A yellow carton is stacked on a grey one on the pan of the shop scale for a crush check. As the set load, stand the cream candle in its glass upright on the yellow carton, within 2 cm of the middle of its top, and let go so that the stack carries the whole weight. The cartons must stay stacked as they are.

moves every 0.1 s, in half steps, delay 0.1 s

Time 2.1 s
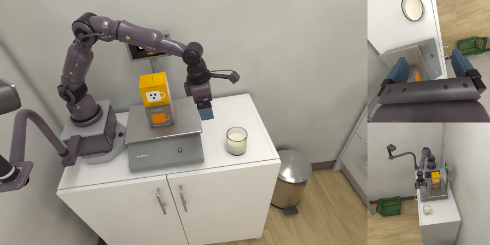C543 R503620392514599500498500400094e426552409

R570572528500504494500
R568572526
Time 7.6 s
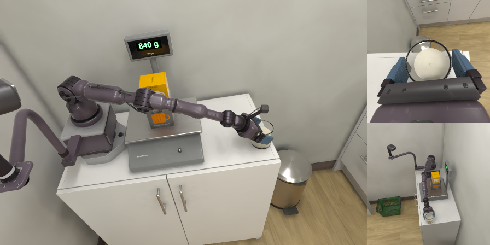C543 R555670408577562516520500402083e448610402

R500502500500500500490
R500496500500500500490
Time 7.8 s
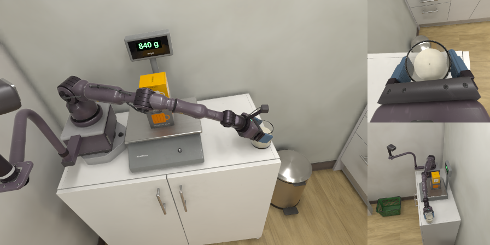C543 R555670408577562516520500402080e448611402

R500486500500500500490
R500470500
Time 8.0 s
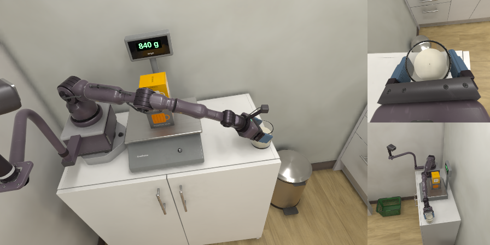C543 R555669408577562516520500402080e448610402

R498452498
R492442500500506500500
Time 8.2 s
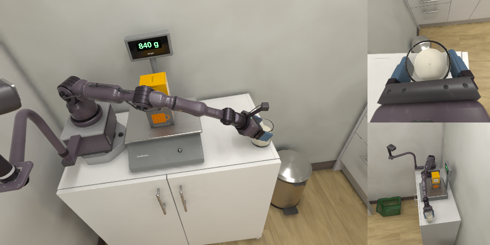C543 R554665408577562516520500402080e448605401

R488434500500512500500
R480434502500514498500
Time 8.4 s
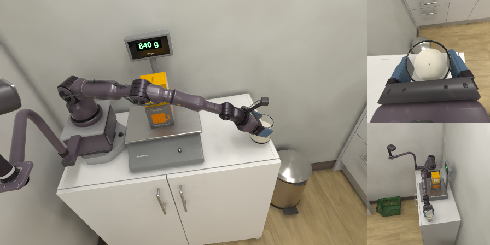C543 R553658408578562512515500401080e447596402

R474438500500514498500
R472446500500512500500
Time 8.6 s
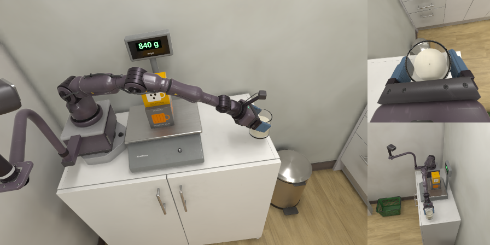C543 R550651408579561508510500401080e446586403

R474456502500512500500
R480470500500508500500
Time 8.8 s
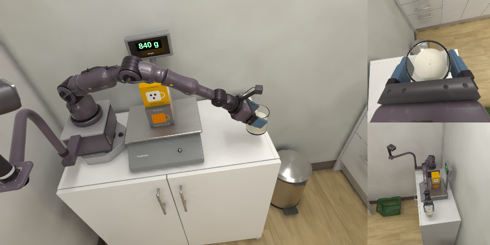C543 R547647408579562504506500400080e444579406

hold
R498496500
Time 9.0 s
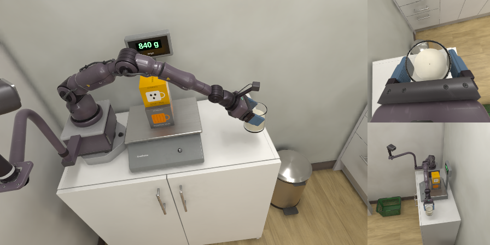C543 R546645408579562503504500400080e443577407

hold
hold
hold
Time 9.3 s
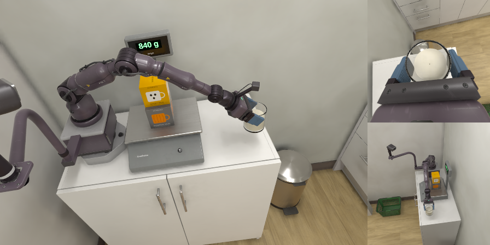C543 R546645408579562504504500400080e443577407

R500492502
R496484506
R492474512500498500500
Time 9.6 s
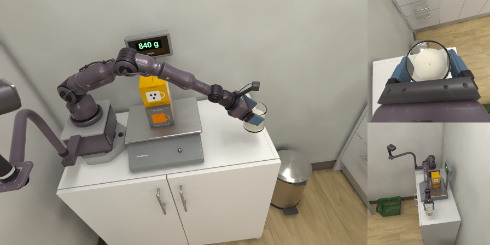C543 R546644408579562504505500400080e443576407

R490466518500496500500
R488458522500496500500
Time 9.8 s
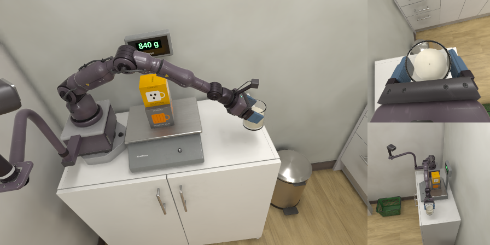C543 R545641410579562504505500400080e441573408

R482450526500496500500
R476442528500496500500
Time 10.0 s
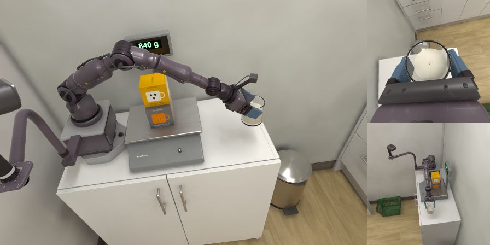C543 R543637412578562505507500400080e439568409

R470436532500494500500
R466432532500494498500
